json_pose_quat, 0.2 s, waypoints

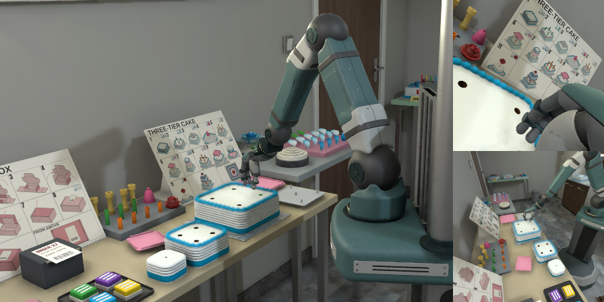R 404 -402 882, 10 -10 -99, 61 -78 14, 21, tips 15 29 124, 24 65 126, 6 65 125. Base. Camera 167 1212 1413, 18 -95 -25, -98 -18 -5
{"arm": {"position": [0.404, -0.402, 0.882], "rotation": [0.065, 0.943, 0.325, 0.030], "gripper": 0.021, "thumb": [0.015, 0.029, 0.124], "index": [0.024, 0.065, 0.126], "middle": [0.006, 0.065, 0.125]}, "base": [0.000, 0.000, 0.000]}

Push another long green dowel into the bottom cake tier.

{"arm": {"position": [0.459, -0.396, 0.880], "rotation": [0.063, 0.928, 0.366, 0.033], "thumb": [0.015, 0.028, 0.125]}}
